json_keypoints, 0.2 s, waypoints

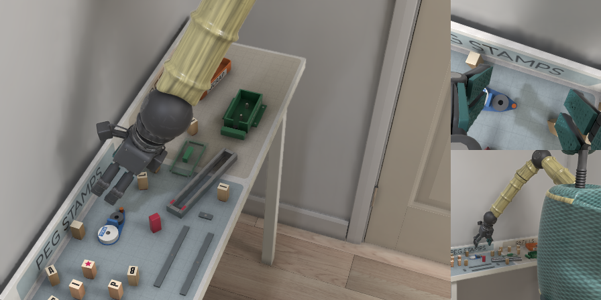R 881 -81 100, 50 -8 -86, -16 -99 0, 84. Camera 534 758 1068, 11 -69 -71, -99 -16 0
{"arm": {"points": [820.0, -71.0, 202.7, 889.1, -30.0, 99.6, 872.2, -132.3, 99.6]}}

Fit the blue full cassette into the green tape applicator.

{"arm": {"points": [825.8, -37.3, 199.0, 895.3, 5.4, 96.8, 879.3, -97.0, 95.8]}}
